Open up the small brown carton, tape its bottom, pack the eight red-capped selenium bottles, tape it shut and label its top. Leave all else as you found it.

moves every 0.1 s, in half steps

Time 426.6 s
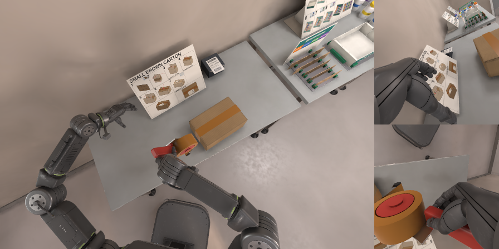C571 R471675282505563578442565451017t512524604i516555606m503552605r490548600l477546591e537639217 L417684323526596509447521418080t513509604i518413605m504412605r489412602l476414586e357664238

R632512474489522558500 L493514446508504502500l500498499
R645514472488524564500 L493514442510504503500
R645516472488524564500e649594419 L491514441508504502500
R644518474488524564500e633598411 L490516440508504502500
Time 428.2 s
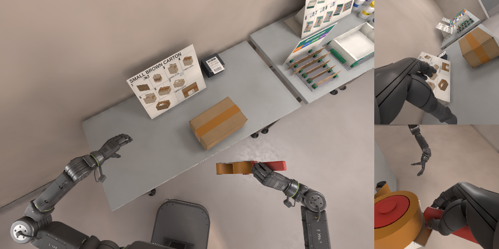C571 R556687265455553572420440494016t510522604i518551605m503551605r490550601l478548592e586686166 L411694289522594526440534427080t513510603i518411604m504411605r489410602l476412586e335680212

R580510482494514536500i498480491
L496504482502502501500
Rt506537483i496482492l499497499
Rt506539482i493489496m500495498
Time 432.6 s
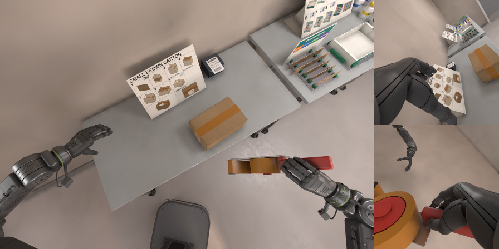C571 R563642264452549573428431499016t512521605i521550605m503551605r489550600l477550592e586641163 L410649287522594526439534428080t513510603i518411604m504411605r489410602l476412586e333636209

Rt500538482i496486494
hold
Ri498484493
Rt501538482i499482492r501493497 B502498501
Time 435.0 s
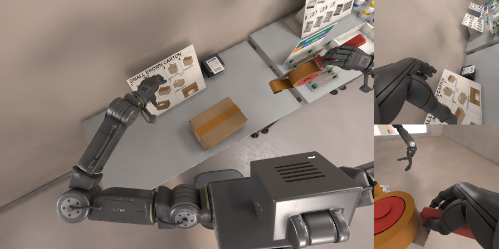C571 R615642361432549555432431477016t512520605i521548605m503550605r490549600l478549592e664641267 L461649337513594532464534413080t513510603i518411604m504411605r489410602l476412586e408636238

B548445528
B546447527
Ri498484493 B544450526
B542453525
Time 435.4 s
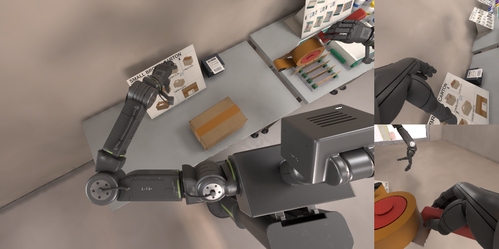C571 R623642387428549550434431472016t512522605i517551605m503550605r490549600l477549592e680641298 L472649352510594533470534411080t513510603i518411604m504411605r489410602l476412586e427636249

B539456523
Rt502538482i499482492 B535459521
B532463519
B528467517
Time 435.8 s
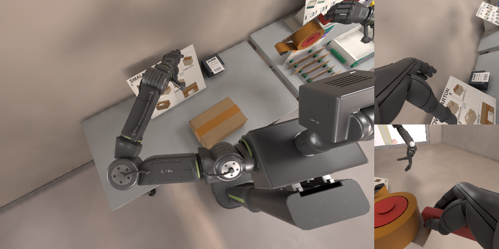C571 R627642406426549546435431469016t512522605i513551605m503550605r489549600l476548592e690641323 L478649362509594533475534409080t513510603i518411604m504411605r489410602l476412586e441636259

Ri503480491 B524472514
B520477512
B516482509
Ri498484493r501494497 B511487507
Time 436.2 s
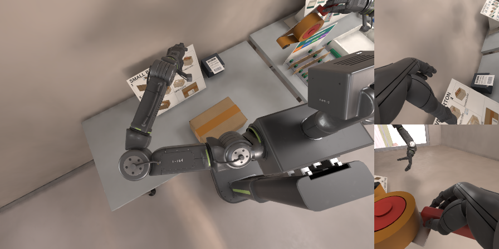C571 R629642419424549543436431466016t513521605i520550605m503550605r490549600l477549592e695641338 L482649370508594533478534409080t513510603i518411604m504411605r489410602l476412586e448636265

Ri497486494 B506492504
hold
hold
Ri497484493
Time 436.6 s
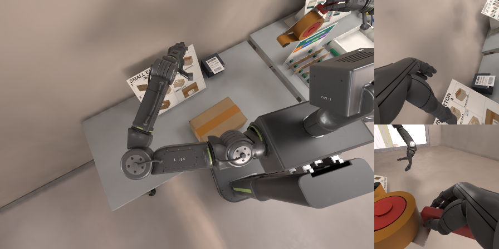C571 R630642421424549543437431466016t513521605i520550605m503550605r490549600l477549592e696641341 L483649371507594534479534408080t513510603i518411604m504411605r489410602l476412586e450636266

hold
hold
hold
hold
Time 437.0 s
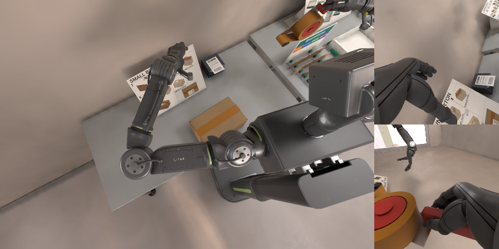C571 R629642421424549543437431466016t513522605i518550605m503550605r490549600l477549592e696641342 L483649371507594533479534408080t513510603i518411604m504411605r489410602l476412586e450636267

hold
hold
R497496496
R491500504498502499500
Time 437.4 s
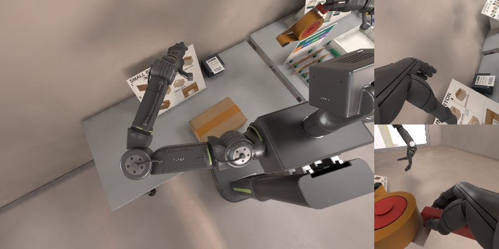C571 R629642421424549543437431466016t513522605i518550605m503550605r490549600l477549592e696641341 L483649371507594534479534408080t513510603i518411604m504411605r489410602l476412586e450636267

R478502511496504498500
R462508520492506498500
R443512530490510497500
R423520537485514494500e476500544
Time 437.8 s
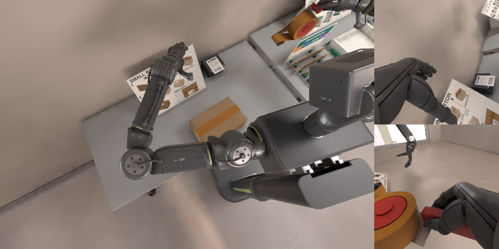C571 R624644425426552543434431471016t513522605i518550605m503550605r490549600l477549592e695640344 L483649371507594534479534408080t513510603i518411604m504411605r489410602l476412586e450636267

R403528545481518492500e469504553
R384536550475522491500e458512564 Le499502502
R366546550469526490500e449510572
R352556549463532489500e440508577
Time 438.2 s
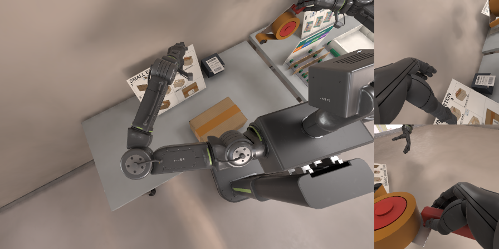C571 R607651433434562543428432488016t512522605i518550605m503550605r490549600l477549592e689641353 L483649371507594534479534408080t513510603i518411604m504411605r489410602l476412586e450636267

R350560541457536490500e431496576
R361556529458536493500e430474569
R382550520462534495500e432456561
R403542511463534496500e436438550
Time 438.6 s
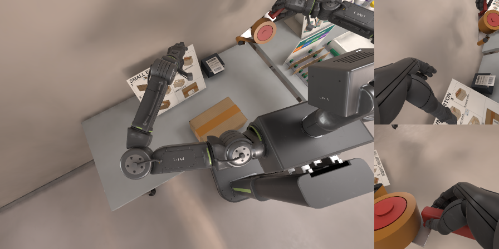C571 R586660439444573539426435516016t512522605i518550605m503550605r490549600l477549592e679639364 L482649371507594533479534408080t513510603i518411604m504411605r489410602l476412586e450636267

R418542508463534496500e433426543
R431540506462536498500e432424538
R441540504464536499500
R450538504465538501500e439452528
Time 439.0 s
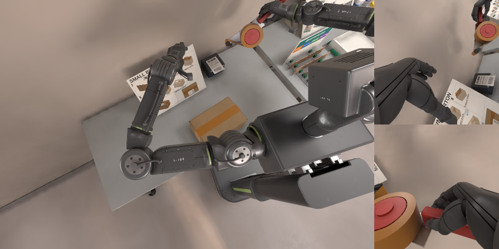C571 R576667440450580534429440538016t512522605i518550605m503550605r490549600l477549592e670628371 L482649371507594534479534408080t513510603i518411604m504411605r489410602l476412586e450636267

R457540504464540503500e452486526
R461544501463544505500e465530526
R466548495460544506500e480572523
R473550492462542507500e489604519
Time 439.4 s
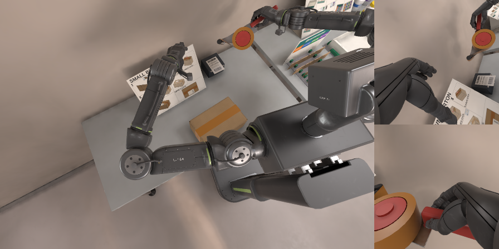C571 R568674441455585528444449565016t512522605i518550605m503550605r490549600l477549592e663629375 L482649371508594534479534408080t513510603i518411604m504411605r489410602l476412586e450636267

R482550490463542509500e490624515 Le499500506
R489548492466544513500e487636507
R495550493466548516500e479640500
R501554494469552519500e474648490
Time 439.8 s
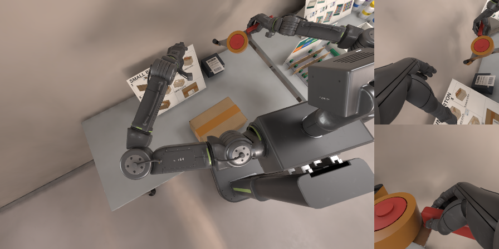C571 R566682440456587522464460584016t512522605i518550605m503550605r490549600l477549592e662649377 L482649371508594533479534408080t513510603i518411604m504411605r489410602l476412586e450636267

R508558493470556522500e469652478
R516562491470558525500e462658466
R525568488473562529500e458658452
R530574487475564530500e452658437
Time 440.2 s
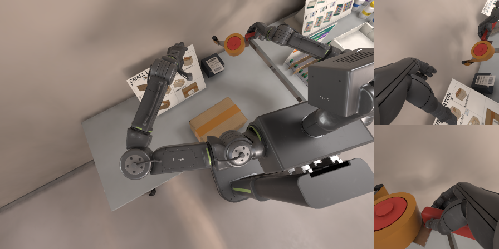C571 R567692439453585523495472596016t512522605i518550605m503550605r490549600l477548592e657671373 L482649371508594533479534408080t513510603i518411604m504411605r489410602l476412586e450636267

R538582484478566531500e449654422
R547588480480566532500e448646408
R556592476485566533500e450636395
R564596471487566532500e452622387
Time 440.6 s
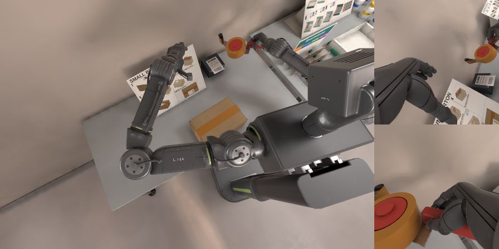C571 R574706436448580531531484594016t512522605i517550605m503550605r490549600l477548592e650694360 L482649371508594533479534408080t513510603i518411604m504411605r489410602l476412586e450636267

R567596466491566529500e455606382
R568596462495562527500e459588382
R569592458498558524500e464572387
R567586457499554522500t503539481i499483493r501495498l501498500e471558395
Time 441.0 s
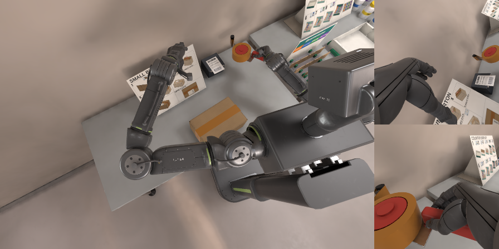C571 R584721431450575544561494579016t512522605i517551605m503550605r490549600l477548592e644709343 L482649371508594534479534408080t513510603i518411604m504411605r489410602l476412586e450636267

R561574458501548519500e475546404
R553562461503540515500e478534420
R543550467502532513500t503538481i501481492e482524433
R533536473504524509500
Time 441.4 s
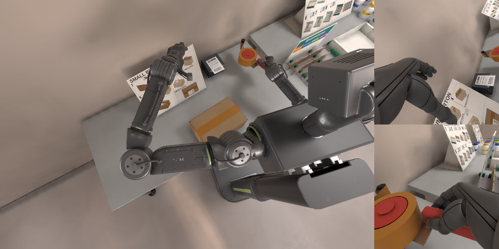C571 R592730426455572553575499566016t512522605i517551605m503551605r491550600l477548592e641715329 L482649371508594534479534408080t513510603i518411604m504411605r489410602l476412586e450636267

R521522482503516506500
R511510488i495484493r500495498
hold
hold
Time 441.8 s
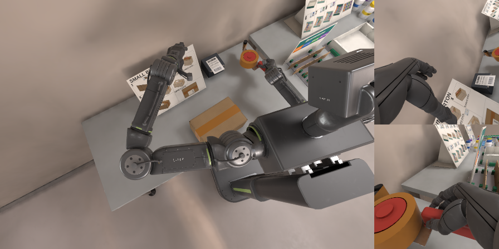C571 R594733424457570557580500560016t511521605i521550605m503550605r490550600l478549592e640716325 L482649371508594534479534408080t513510603i518411604m504411605r489410602l476412586e450636267

R501498498503500504500t505539481i496484493
hold
hold
R503518499503498504500
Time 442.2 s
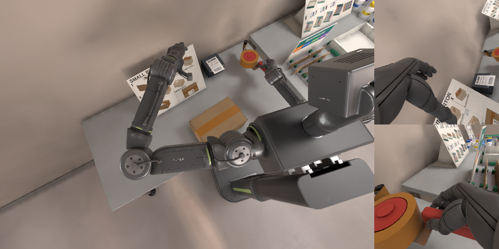C571 R594733424457570557580500560016t511522605i519550605m503550605r490550600l477549592e639716325 L482649371508594534479534408080t513510603i518411604m504411605r489410602l476412586e450636267

R503540499504496505500
R504560500506494506500
R504566500508494507500
R505568498508494507500
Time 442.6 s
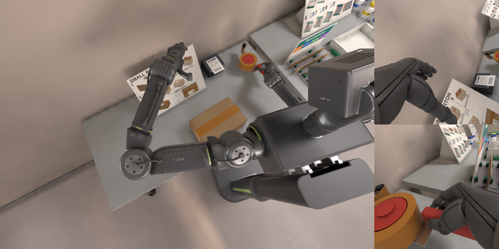C571 R594742425454568558578500563016t512522605i519551605m503551605r490550600l477549592e640716323 L482649371508594534479534408080t513510603i518411604m504411605r489410602l476412586e450636267

R505568498506494506500e502502492
R505562498504496505500t506539480i497482492e499502497
R503554499e496500500
R503542499499500497500
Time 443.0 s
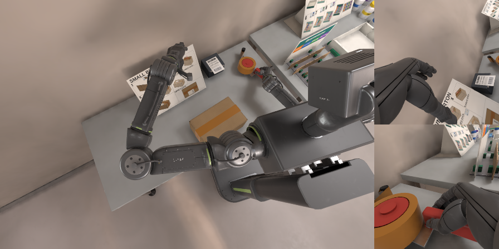C571 R595752425452566558577500564016t512523604i515552605m503551605r490549599l477548592e640717322 L482649371508594534479534408080t513510603i518411604m504411605r489410602l476412586e450636267

R501530498497502494500
hold
R502508496
hold
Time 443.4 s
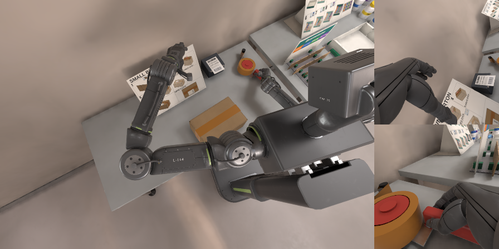C571 R594755425454568557577498564016t512523604i514552605m503551605r490549600l477548592e638717322 L482649371508594534479534408080t513510603i518411604m504411605r489410602l476412586e450636267

R503500499498500499500
hold
Rt506537482
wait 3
R503498499
R506500501
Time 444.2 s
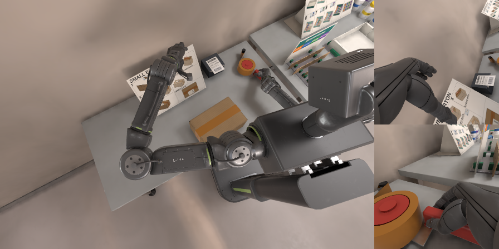C571 R595755425454568557577498564016t512523604i514552605m503551605r490550600l477548592e638717323 L482649371508594534479534408080t513510603i518411604m504411605r489410602l476412586e450636267

hold
hold
hold
hold
R501500498498500499500t505535484r500496499l500499499
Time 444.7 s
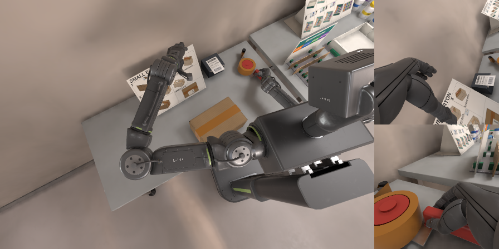C571 R595756425454568557577498564016t512523604i514552605m503551605r490550600l477548592e638717323 L482649371508594534479534408080t513510603i518411604m504411605r489410602l476412586e450636267

Rt502517495i502491497m500497498r500498499
Rt500499500i500501500m500501500r500500499l501500500
Rr500501500l500501500
Rt501500499i499502500m500502500r500502500l500502500
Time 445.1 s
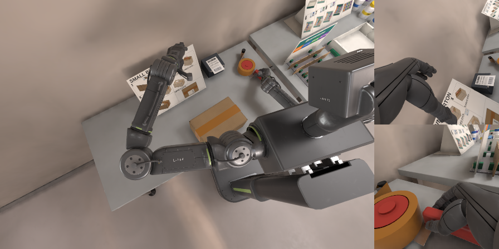C571 R595756425455569556577498564020t511520605i514553605m503552605r490551600l477549592e638717323 L482649371508594534479534408080t513510603i518411604m504411605r489410602l476412586e450636267

Rt501499499i499503500m500503500r500503500l500503500
Rt501498499i499504500m500504500r500504500l500504500
Rt501493500i501509500m500509500r500511502l500511500
Rt500490500i502512500m501513500r500513503l500517500
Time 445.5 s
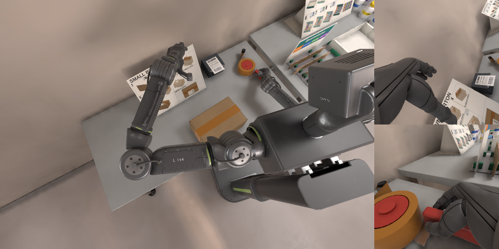C571 R595756425455569556577498564031t512516604i514560605m502559605r490559601l477557592e638717323 L482649371508594534479534408080t513510603i518411604m504411605r489410602l476412586e450636267

Rt500493500i503510500r500513502l500513500
Rt500497500r500506501l501509500
Rl500504500
Ri501500500
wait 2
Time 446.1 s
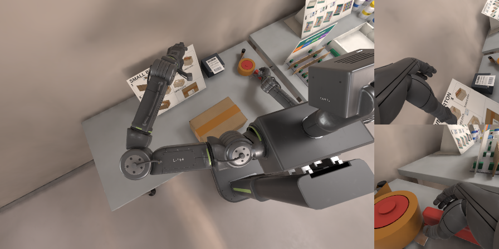C571 R595756425455569556577498564044t512511604i517567605m503568605r490567602l477569592e638717323 L482649371508594534479534408080t513510603i518411604m504411605r489410602l476412586e450636267

R503466499t500499500i500501500m500501500r500502500l500501500
R504432497t500497500i500503500m500503500r500503500l500503500
R506404494498502499500t500492500i500508500m500508500r500509500l500507499e520496504
R507396488496504500500t500489500i500511500m500511500r500511500l500509498e517496507
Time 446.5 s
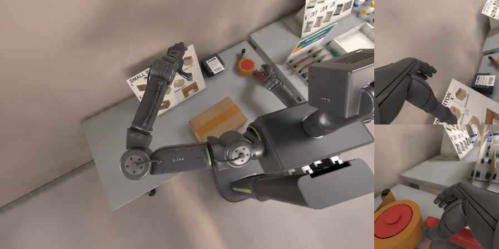C571 R595746425455569556577498563054t512506604i517573606m503573605r490573603l477575592e640716323 L482649371508594534479534408080t513510603i518411604m504411605r489410602l476412586e450636267

R507396483494506499500e513496509
R507402483494506499500l500504499
R507428488
hold
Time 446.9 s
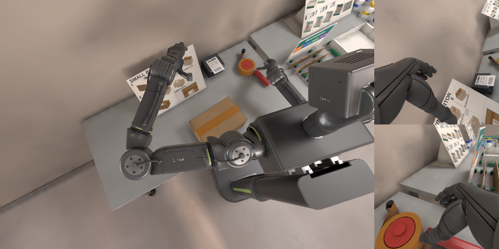C571 R596733423457571556579500561067t512499604i517579605m503579605r490579603l477579590e641716324 L482649371508594534479534408080t513510603i518411604m504411605r489410602l476412586e450636267

hold
hold
R501496498
hold
R496494498503498499500t500505500i500498500m500497500r500498500l500497501
